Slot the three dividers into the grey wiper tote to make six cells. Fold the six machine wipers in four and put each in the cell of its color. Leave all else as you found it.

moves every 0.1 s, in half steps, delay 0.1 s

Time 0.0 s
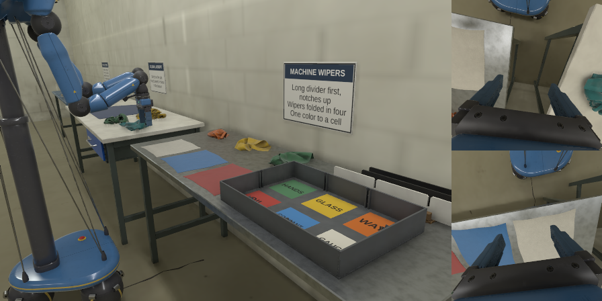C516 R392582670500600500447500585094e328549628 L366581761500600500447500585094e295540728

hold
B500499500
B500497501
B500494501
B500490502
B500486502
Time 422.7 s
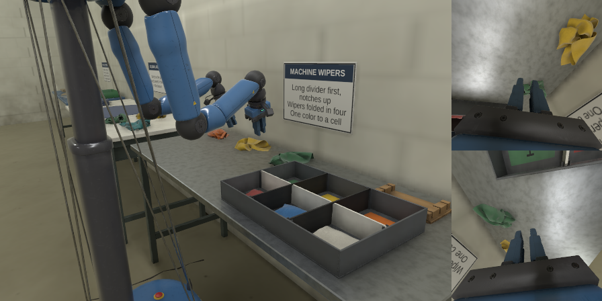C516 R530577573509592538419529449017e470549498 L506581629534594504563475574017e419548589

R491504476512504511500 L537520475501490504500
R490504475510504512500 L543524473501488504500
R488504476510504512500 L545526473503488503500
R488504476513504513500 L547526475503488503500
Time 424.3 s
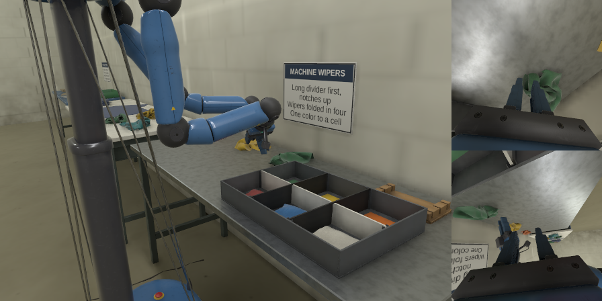C516 R521579557479560577404504471036e458551486 L541610606526596513548476585020e449536586

R495500497512502511500 L518520488
R496500498508502507500 L514514491
R497500500504500505500
R498498501501500502500
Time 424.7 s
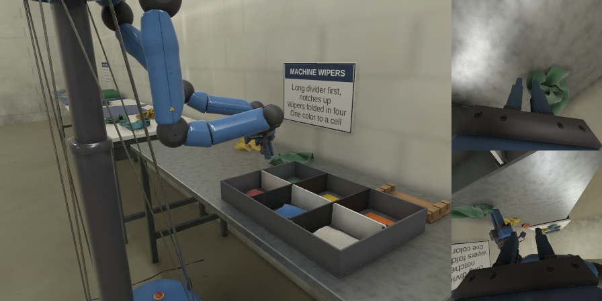C516 R520579557476553581404500472036e458551486 L545613604526596513548476585020e454533586

R500498500
hold
hold
L502504499
L503510500
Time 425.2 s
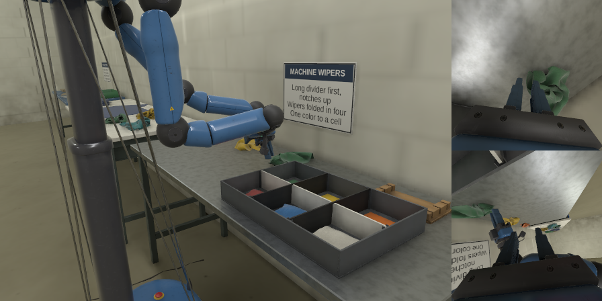C516 R520579557476553581404500472036e458551486 L545613605526596512548476585020e454533586

L504516502
L504518502
L506520501
L506522501
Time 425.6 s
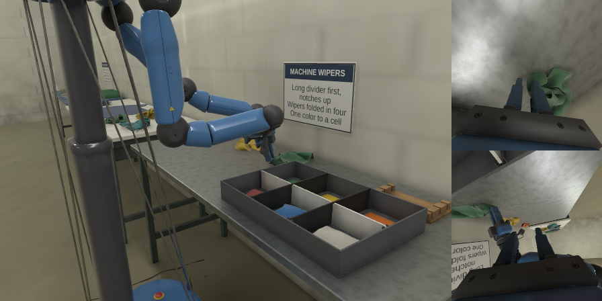C516 R520579557476553581404500472036e458551486 L545616605526596512548476585020e457531586

L507520502
L504518505
L505512506
L504508505
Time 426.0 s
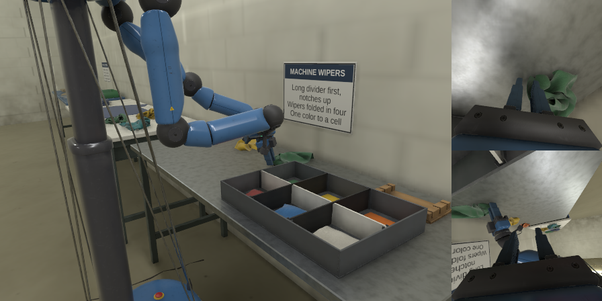C516 R520579557476553581404500472036e458551486 L547622605526596512548476585020e464524588

L503504503
hold
hold
hold
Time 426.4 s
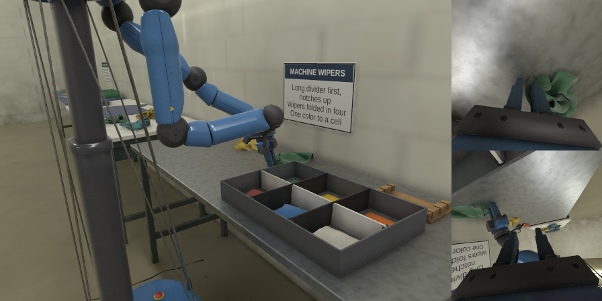C516 R520579557476553581404500472036e458551486 L547622606526596512548476585020e467521588

hold
L501500504500498500480
L501500507e529464507
Le523470507
L500500503
